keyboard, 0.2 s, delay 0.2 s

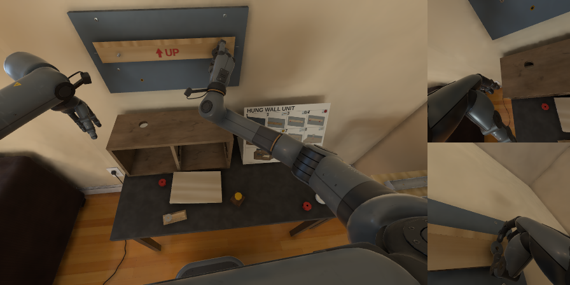R 13 297 646, -10 0 100, 50 -87 5, 12, tips 18 26 108, 26 65 109, 6 44 68, -13 41 61. L -398 434 397, 25 91 -33, 50 -41 -76, 96, tips 17 13 122, 29 -106 123, 6 -107 125, -18 -107 121. Base. Head -9 52. Camera 810, 0 78 62, 100 0 0

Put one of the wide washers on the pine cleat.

R> a1 w6 x12
